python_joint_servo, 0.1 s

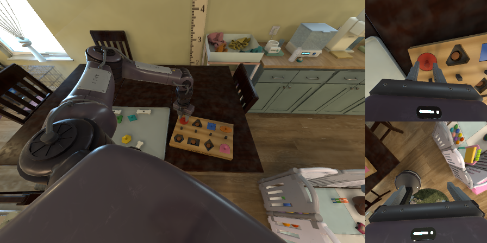R joints -15 131 8 108 -66 33 124, 431 -409 301, 0 0 -100, 0 -100 0, 110. L joints 88 51 -112 91 -67 -1 -46, 490 293 64, 0 0 -100, 8 -100 0, 34. Torso joints 890. Base. Head 35 55. Camera 116 40 675, 47 33 -82, 57 -82 0
right.servo_j([-0.267, 2.279, 0.141, 1.880, -1.147, 0.582, 2.159])
right.gripper.move(0.110)
left.servo_j([1.542, 0.897, -1.954, 1.583, -1.161, -0.024, -0.802])
left.gripper.move(0.034)
torso.move(0.890)
base.move(0.000, 0.000, 0.000)
head.move(0.605, 0.960)

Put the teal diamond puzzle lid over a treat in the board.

right.servo_j([-0.264, 2.279, 0.141, 1.883, -1.148, 0.581, 2.161])
left.servo_j([1.587, 1.005, -1.950, 1.651, -1.201, -0.021, -0.845])
head.move(0.603, 0.960)
